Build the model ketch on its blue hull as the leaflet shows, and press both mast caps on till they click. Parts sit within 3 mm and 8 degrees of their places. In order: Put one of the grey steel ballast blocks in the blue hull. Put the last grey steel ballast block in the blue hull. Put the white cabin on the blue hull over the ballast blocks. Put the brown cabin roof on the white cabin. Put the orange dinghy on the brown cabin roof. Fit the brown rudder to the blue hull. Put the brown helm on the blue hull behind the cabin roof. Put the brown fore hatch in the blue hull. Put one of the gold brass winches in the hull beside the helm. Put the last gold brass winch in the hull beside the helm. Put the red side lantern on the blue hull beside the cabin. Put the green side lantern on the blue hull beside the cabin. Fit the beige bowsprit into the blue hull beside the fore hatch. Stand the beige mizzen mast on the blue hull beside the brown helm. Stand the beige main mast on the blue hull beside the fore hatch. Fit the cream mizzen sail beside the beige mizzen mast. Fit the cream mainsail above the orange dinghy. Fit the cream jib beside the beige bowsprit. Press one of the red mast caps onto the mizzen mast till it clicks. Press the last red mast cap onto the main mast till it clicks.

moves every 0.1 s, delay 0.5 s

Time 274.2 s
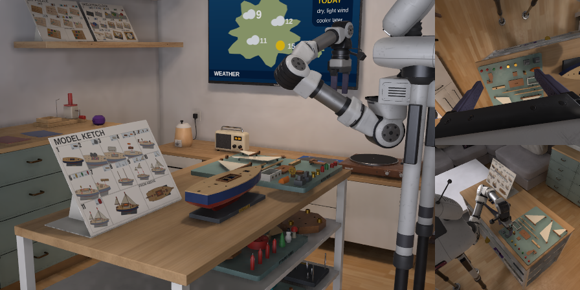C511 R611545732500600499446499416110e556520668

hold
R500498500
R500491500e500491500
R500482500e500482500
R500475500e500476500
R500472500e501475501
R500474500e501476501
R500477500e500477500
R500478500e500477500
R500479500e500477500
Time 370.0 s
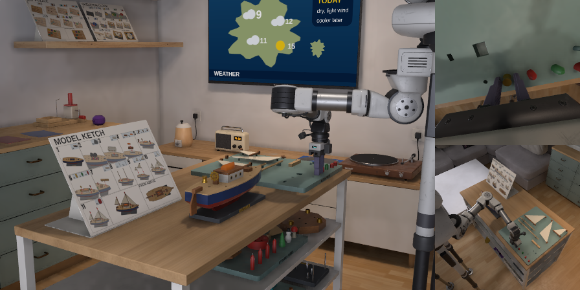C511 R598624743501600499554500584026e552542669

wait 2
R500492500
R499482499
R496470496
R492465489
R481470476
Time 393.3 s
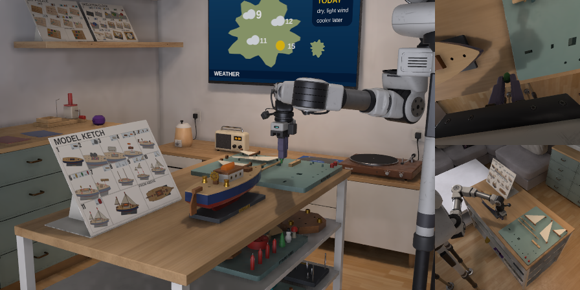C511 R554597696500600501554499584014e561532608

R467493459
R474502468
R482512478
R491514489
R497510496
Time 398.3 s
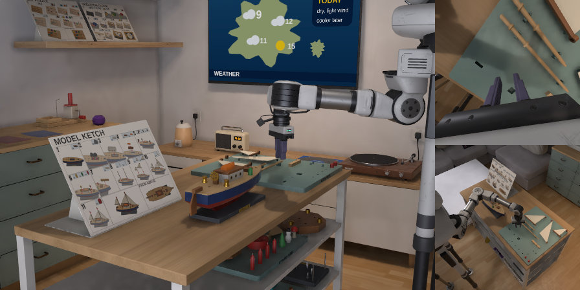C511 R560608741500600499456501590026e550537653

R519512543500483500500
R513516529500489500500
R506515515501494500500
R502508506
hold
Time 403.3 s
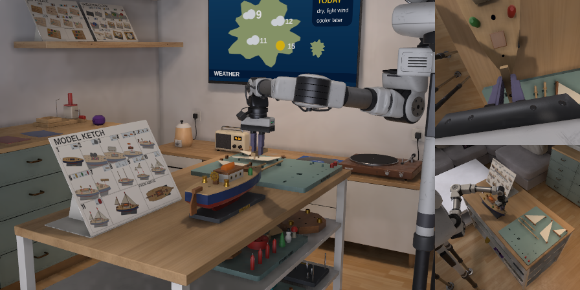C511 R532593691500600501416500554015e562530606

R499503500
R499506499
R499508500
R500508500
R500510500
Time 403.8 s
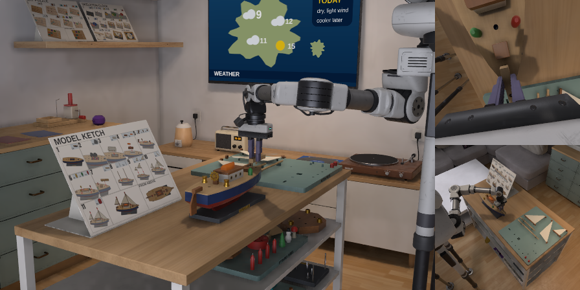C511 R531598688500600500416500554015e563532604

R500511500
R500508500
hold
hold
R500501500500500499511
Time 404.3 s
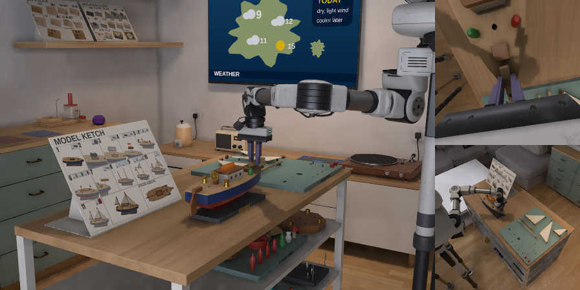C511 R530601688500600500416500554015e563533604

hold
hold
hold
R500498500
R500488500
R500478502500500501492
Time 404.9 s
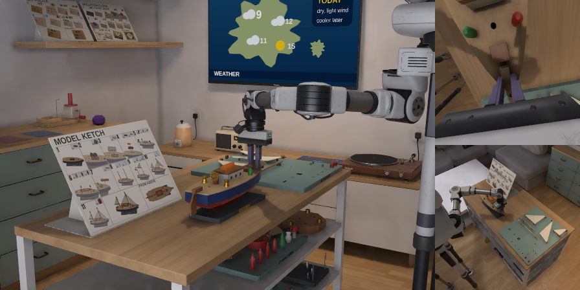C511 R530603688501600500416501554015e563534604

R501478514497500503500e494486515
R502485528492500505500e485485534
R502495541488500507500e478486554
R503502547487500508500
R504506549486500509500
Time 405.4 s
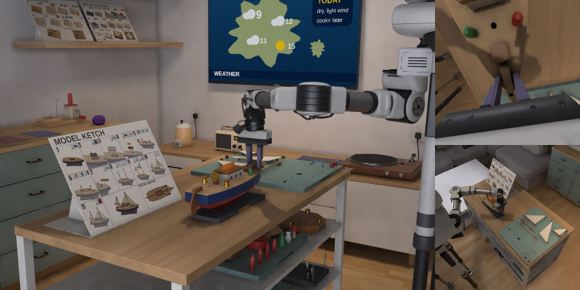C511 R530602688501600500416501554026e563534604

R503509549486500509500
R503511549486500509500
R504514548487500509500
R504515548487500509500
R504517547487500509500
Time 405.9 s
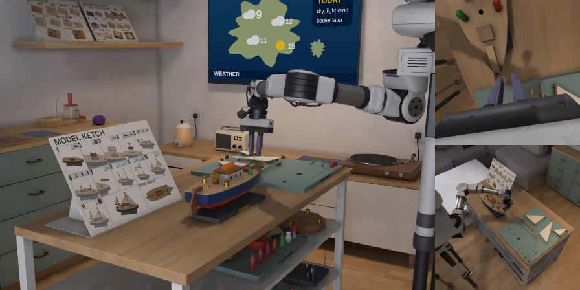C511 R531596703492599486416501554018e556527623

R504518547487501509500
R504518546487501509500e524514575
R504518546487500508500e532517575
R503517544488500508500
R503520531491501506500
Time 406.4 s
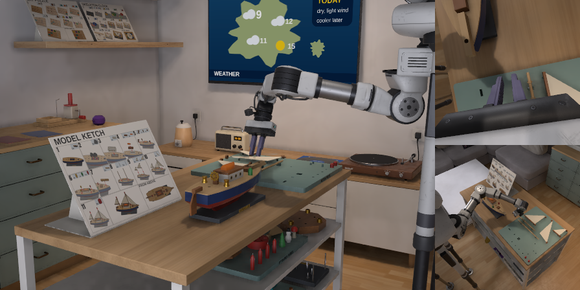C511 R533602727477590463416500554018e552527662

R502520516495501503500
R499513505
R499505502
hold
hold
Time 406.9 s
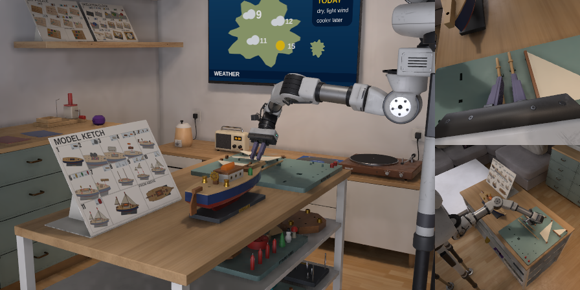C511 R534610749465576445416500554018e566537700

R499507499
R499513499
R499515499
R499511500
R500507500
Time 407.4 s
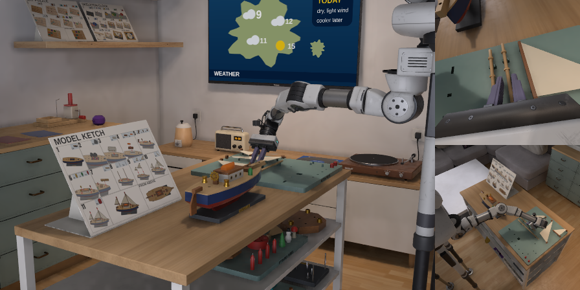C511 R535616756462570440416500554018e571543707

hold
R500500500
R500499500500500500482
hold
R500500500
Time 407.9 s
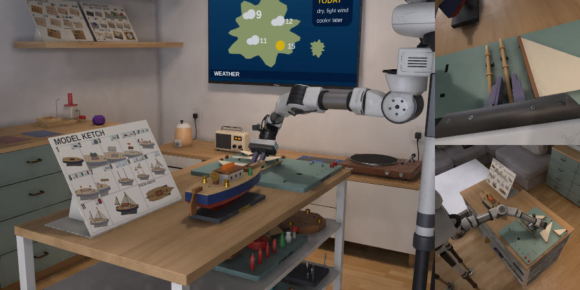C511 R534621755462571440416500554018e572546708

hold
hold
hold
hold
hold
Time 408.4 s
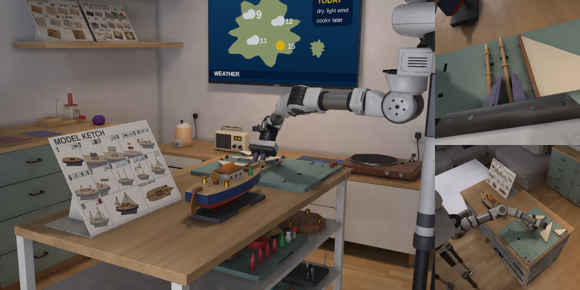C511 R534622755462571440416500554016e572546708

R500492500
R500482499
R498470496502499500500
R495463490504498500500
R489465477509495499500
R483471464513493499500
R479475456516492499500
R479476455517492498500
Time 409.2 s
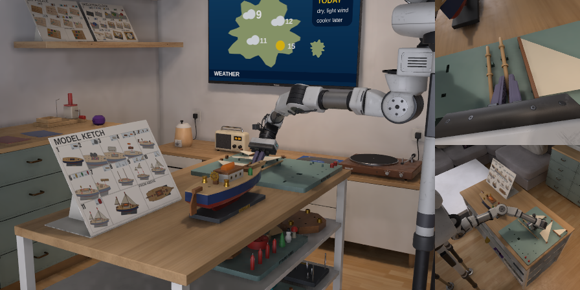C511 R534619755462571441416500554008e571544707

R479476455517492498500
R479476456517492498500
R479475456516492499500
R479475456516492498500
R479476456517492498500
